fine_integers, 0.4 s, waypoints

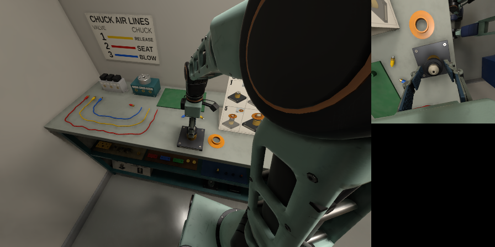R 357 259 94, 0 0 -100, -98 -19 0, 66. Base. Camera -7 162 568, 61 22 -76, 34 -94 0
35706,25921,9366,-24215,19972,3,6597,0,0,0

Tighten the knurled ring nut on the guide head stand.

35657,25891,9412,-30569,7033,-116,6600,-3,4,2
